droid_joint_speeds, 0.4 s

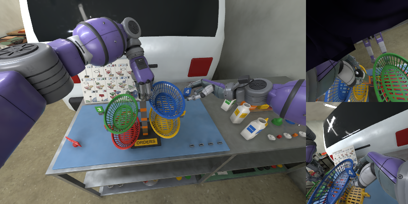R joints 96 76 -96 105 148 -19 -1, 498 -201 1068, 1 87 -50, 100 0 1, 24, tips 15 27 125, 24 66 125, 6 66 125, -10 40 66. L joints 110 5 -89 45 125 -107 -109, 493 -4 1091, 0 -1 -100, 91 42 0, 24, tips 16 -26 124, 24 -65 126, 6 -65 126, -11 -43 56. Torso joints 490. Base. Head -6 44. Camera 135 -9 1387, 72 -8 -69, -11 -99 0

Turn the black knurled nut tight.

[0.00, 0.00, 0.00, 0.00, 0.00, 0.00, 0.00, 0.76, 0.000, 0.000, 0.000, 0.000, 0.000, 0.000, 0.000, 0.000, 0.000, 0.000, 0.000, 0.000, 0.00, 0.00, 0.00, 0.00, 0.00, 0.00, 0.00, 0.73, 0.004, 0.044, 0.012, 0.004, -0.025, 0.007, -0.001, -0.029, 0.011, 0.000, 0.000, 0.000, 0.000, 0.000, 0.000, 0.000, 0.00, 0.00]
